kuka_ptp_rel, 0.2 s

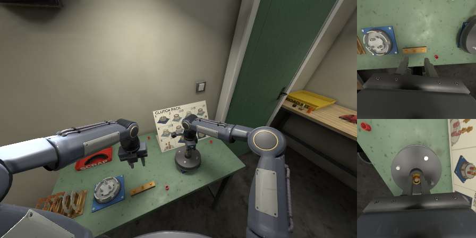R joints -3 54 37 76 -49 76 -53, 531 -23 115, 0 0 -100, 98 22 0, 18. L joints -14 7 -6 111 -21 66 35, 377 221 192, 0 1 -100, 29 -96 0, 41. Torso joints 525. Base. Camera 60 7 704, 80 5 -59, 6 -100 0

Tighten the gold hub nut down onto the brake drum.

R: PTP_REL {A1 -2.64, A2 -1.35, A3 -5.05, A4 -0.03, A5 3.81, A6 -1.93, A7 23.20}
R: GRIP(0.1)
